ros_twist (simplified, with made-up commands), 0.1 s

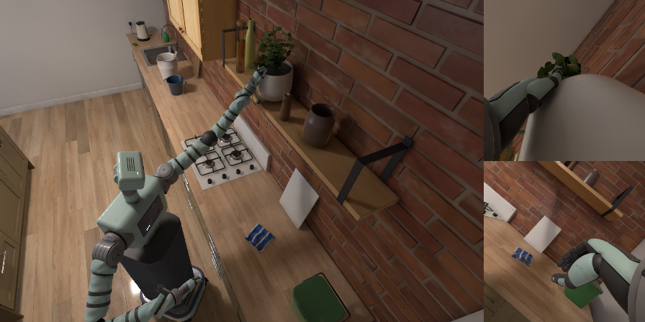R 398 -169 295, 22 52 -83, 54 64 54, 14, tips 13 26 105, 18 53 105, 3 53 105. L 428 734 932, 64 72 26, 16 20 -97, 0, tips 46 -84 65, 19 -41 54, 4 -41 56. Camera 697 -514 1590, -21 65 -73, 94 34 3

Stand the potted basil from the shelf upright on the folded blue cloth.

right_twist: {linear: {x: 0.000, y: 0.000, z: 0.000}, angular: {x: 0.00, y: 0.00, z: 0.00}}
right_gripper: {position: 0.014}
right_thumb: {thumb_x: 0.000, thumb_y: 0.000, thumb_z: 0.000}
right_index: {index_x: 0.000, index_y: 0.000, index_z: 0.000}
right_middle: {middle_x: 0.000, middle_y: 0.000, middle_z: 0.000}
left_twist: {linear: {x: -0.021, y: -0.026, z: 0.038}, angular: {x: 0.06, y: -0.01, z: 0.00}}
left_gripper: {position: 0.000}
left_thumb: {thumb_x: 0.023, thumb_y: 0.007, thumb_z: 0.005}
left_index: {index_x: 0.000, index_y: 0.000, index_z: 0.000}
left_middle: {middle_x: 0.000, middle_y: 0.000, middle_z: 0.000}
